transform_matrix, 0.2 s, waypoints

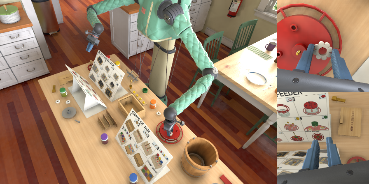R 686 -99 1111, 63 14 -76, 22 -98 0, 15. L 485 831 869, -7 18 -98, 93 37 0, 35. Base. Camera 1124 1255 2053, -41 -55 -73, -83 56 5
right matrix: 0.741 0.220 0.634 0.686 0.167 -0.975 0.144 -0.099 0.650 0.000 -0.760 1.111; gripper: 0.015
left matrix: -0.367 0.927 -0.074 0.485 0.910 0.374 0.178 0.831 0.193 -0.002 -0.981 0.869; gripper: 0.035
base: 0.000 0.000 0.000

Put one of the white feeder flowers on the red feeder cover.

right matrix: 0.742 0.220 0.633 0.686 0.167 -0.975 0.144 -0.099 0.649 -0.001 -0.761 1.111
left matrix: -0.367 0.927 -0.077 0.485 0.909 0.375 0.183 0.830 0.198 -0.003 -0.980 0.866; gripper: 0.000
